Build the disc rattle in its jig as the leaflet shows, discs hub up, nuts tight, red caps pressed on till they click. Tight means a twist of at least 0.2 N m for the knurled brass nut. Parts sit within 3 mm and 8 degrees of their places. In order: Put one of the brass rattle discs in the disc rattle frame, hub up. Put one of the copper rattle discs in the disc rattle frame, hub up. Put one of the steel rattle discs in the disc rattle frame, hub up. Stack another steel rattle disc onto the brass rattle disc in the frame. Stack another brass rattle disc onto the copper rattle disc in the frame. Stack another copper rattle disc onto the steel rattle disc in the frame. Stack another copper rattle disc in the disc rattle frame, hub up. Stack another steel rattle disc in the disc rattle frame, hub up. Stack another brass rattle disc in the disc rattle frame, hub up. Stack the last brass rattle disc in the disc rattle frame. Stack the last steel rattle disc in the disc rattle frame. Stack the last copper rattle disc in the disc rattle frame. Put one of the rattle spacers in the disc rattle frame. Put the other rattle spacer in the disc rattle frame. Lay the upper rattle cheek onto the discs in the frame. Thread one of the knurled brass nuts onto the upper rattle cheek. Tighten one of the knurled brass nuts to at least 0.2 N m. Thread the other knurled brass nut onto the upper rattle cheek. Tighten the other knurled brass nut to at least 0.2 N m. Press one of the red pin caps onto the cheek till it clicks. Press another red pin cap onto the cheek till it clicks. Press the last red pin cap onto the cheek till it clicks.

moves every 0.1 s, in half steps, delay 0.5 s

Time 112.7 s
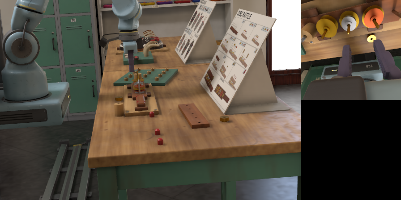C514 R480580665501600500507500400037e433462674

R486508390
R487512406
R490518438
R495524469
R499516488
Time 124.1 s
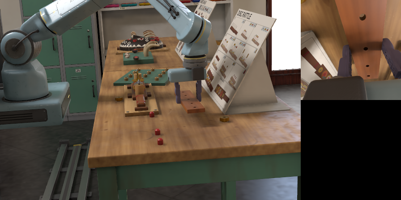C514 R528591602501600500401501489047e477501653

R434480604
R434478604
R434478604498502501500
R433480602
R434482604501502502500
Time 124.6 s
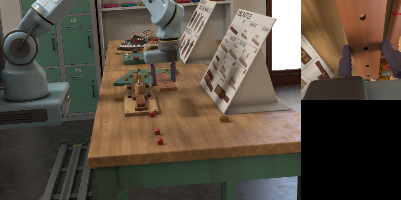C514 R509582631501600500400501490047e459480677

R434486601
R442496588500502500500
R453508572500502500500
R470522548
R484532526
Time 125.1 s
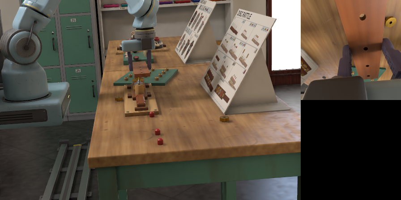C514 R492577656501600499400501492047e442470689

R493524510
hold
hold
hold
R522500487
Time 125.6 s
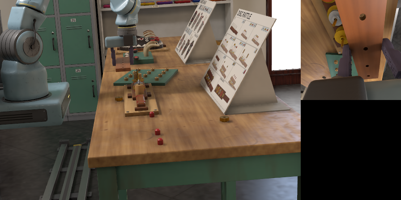C514 R478577677501600500400501494047e428465697

R543500474
R554500466e542520500
R550500467
R540502474499498498500
R529506482
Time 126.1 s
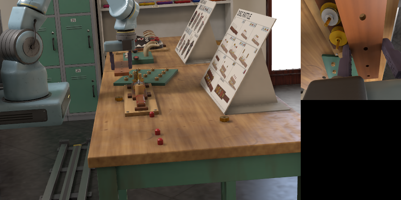C514 R477581678500600500400500494047e430466698

R514504492
hold
hold
hold
R500500500
